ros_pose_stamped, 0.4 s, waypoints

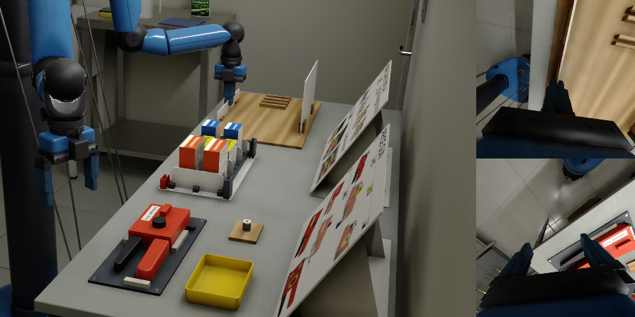R 281 -558 125, 0 -1 -100, 48 88 0, 94. L 395 389 45, 0 0 -100, 100 -3 0, 3. Base. Camera 805 -1631 683, -17 91 -38, 98 20 6
right_pose: {position: {x: 0.2813, y: -0.5576, z: 0.1252}, orientation: {x: 0.248, y: 0.969, z: -0.002, w: 0.001}}
right_gripper: {position: 0.0940}
left_pose: {position: {x: 0.3950, y: 0.3891, z: 0.0448}, orientation: {x: -0.719, y: -0.695, z: 0.000, w: 0.002}}
left_gripper: {position: 0.0027}
base: {forward: 0.0000, left: 0.0000, turn_left: 0.000}

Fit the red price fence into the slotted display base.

right_pose: {position: {x: 0.2813, y: -0.5575, z: 0.1252}, orientation: {x: 0.248, y: 0.969, z: -0.002, w: 0.001}}
left_pose: {position: {x: 0.3951, y: 0.3892, z: 0.0492}, orientation: {x: -0.719, y: -0.695, z: -0.001, w: 0.002}}
left_gripper: {position: 0.0000}
